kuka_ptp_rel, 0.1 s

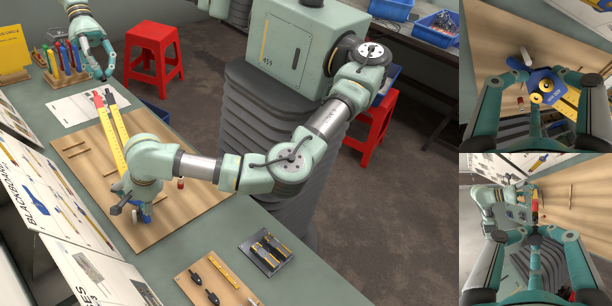R joints 96 66 -90 93 -67 79 -53, 510 -266 1078, 13 76 -63, -60 -45 -66, 12, tips 0 -14 146, 12 7 146, -12 7 147. L joints 74 15 -77 67 -119 94 -20, 571 1 868, -9 -36 -93, 76 -62 17, 50, tips 0 39 146, 17 -11 145, -34 -21 146. Torso joints 363. Base. Camera 855 556 1586, -54 -51 -67, -74 66 10

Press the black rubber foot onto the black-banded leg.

R: PTP_REL {A1 0.09, A2 -0.27, A3 -0.02, A4 -0.14, A5 -0.20, A6 0.27, A7 -0.34}
R: GRIP(0.0)
L: GRIP(35.6)
